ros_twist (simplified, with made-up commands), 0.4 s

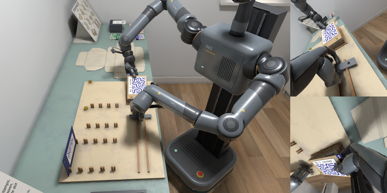R 337 -382 86, 17 96 -22, -9 -21 -97, 3, tips 17 36 124, 24 56 126, 6 56 125, -14 43 56. L 464 -154 22, 0 0 -100, 38 92 0, 7, tips 17 -29 107, 25 -61 108, 6 -44 67, -13 -41 60. Base. Camera 924 459 814, -48 -59 -65, -80 60 3

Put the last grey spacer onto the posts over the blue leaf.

right_twist: {linear: {x: -0.035, y: -0.053, z: -0.009}, angular: {x: 0.00, y: 0.00, z: 0.00}}
right_gripper: {position: 0.016}
right_thumb: {thumb_x: 0.000, thumb_y: -0.019, thumb_z: 0.001}
right_index: {index_x: 0.003, index_y: 0.022, index_z: -0.001}
right_middle: {middle_x: 0.000, middle_y: 0.017, middle_z: 0.001}
right_ring: {ring_x: 0.000, ring_y: -0.003, ring_z: 0.013}
left_twist: {linear: {x: -0.003, y: -0.002, z: 0.083}, angular: {x: 0.00, y: 0.00, z: 0.00}}
left_gripper: {position: 0.000}
left_thumb: {thumb_x: 0.000, thumb_y: 0.000, thumb_z: 0.000}
left_index: {index_x: 0.000, index_y: 0.003, index_z: 0.000}
left_middle: {middle_x: 0.000, middle_y: 0.000, middle_z: 0.000}
left_ring: {ring_x: 0.000, ring_y: -0.002, ring_z: -0.003}
cmd_vel: {linear: {x: 0.000, y: 0.000}, angular: {z: 0.000}}
